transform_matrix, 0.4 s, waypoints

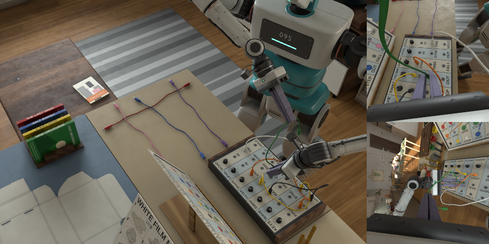R 387 171 328, 26 78 -57, -18 -55 -82, 2. L 443 178 93, -3 -50 -86, -100 6 0, 11. Base. Camera 1320 452 1325, -53 -41 -75, -62 79 0
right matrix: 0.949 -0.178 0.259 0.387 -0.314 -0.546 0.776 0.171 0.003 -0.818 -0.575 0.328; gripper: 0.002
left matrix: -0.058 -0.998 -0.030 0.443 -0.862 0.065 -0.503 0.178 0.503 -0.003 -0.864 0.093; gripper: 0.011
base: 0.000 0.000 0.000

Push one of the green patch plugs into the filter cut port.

right matrix: 0.949 -0.179 0.259 0.387 -0.314 -0.546 0.776 0.171 0.003 -0.818 -0.575 0.328; gripper: 0.000
left matrix: -0.058 -0.998 -0.030 0.443 -0.863 0.065 -0.501 0.177 0.502 -0.003 -0.865 0.087; gripper: 0.000
